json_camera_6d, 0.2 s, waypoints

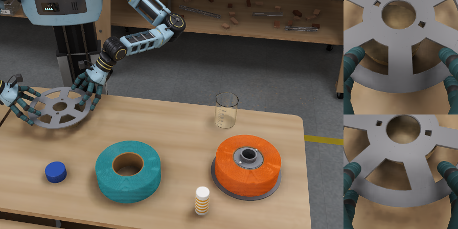R -501 -29 1533, 67 43 61, 23 66 -72, 88, tips 19 -54 132, 19 50 133, -19 70 129, -19 -63 131. L -334 -70 1576, -59 76 28, -45 -60 66, 85, tips 19 51 132, 19 -49 133, -19 -68 129, -19 64 130. Base. Camera 1089, -1 -73 -68
{"right": {"position": [-0.501, -0.029, 1.533], "rotation": [0.710, -0.615, -0.343, 0.226, 0.661, -0.716], "gripper": 0.088, "thumb": [0.019, -0.054, 0.132], "index": [0.019, 0.050, 0.133], "middle": [-0.019, 0.070, 0.129], "ring": [-0.019, -0.063, 0.131]}, "left": {"position": [-0.334, -0.070, 1.576], "rotation": [-0.664, -0.268, -0.698, -0.453, -0.598, 0.661], "gripper": 0.085, "thumb": [0.019, 0.051, 0.132], "index": [0.019, -0.049, 0.133], "middle": [-0.019, -0.068, 0.129], "ring": [-0.019, 0.064, 0.130]}, "base": [0.000, 0.000, 0.000]}

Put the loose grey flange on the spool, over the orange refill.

{"right": {"position": [-0.500, -0.082, 1.483], "rotation": [0.706, -0.617, -0.349, 0.224, 0.661, -0.716], "gripper": 0.087, "thumb": [0.019, -0.054, 0.132], "index": [0.019, 0.051, 0.133], "middle": [-0.019, 0.063, 0.132], "ring": [-0.019, -0.054, 0.134]}, "left": {"position": [-0.338, -0.124, 1.525], "rotation": [-0.655, -0.272, -0.705, -0.451, -0.607, 0.654], "gripper": 0.085, "thumb": [0.019, 0.051, 0.132], "index": [0.019, -0.049, 0.133], "middle": [-0.019, -0.052, 0.133], "ring": [-0.019, 0.052, 0.133]}, "base": [0.000, -0.001, 0.000]}
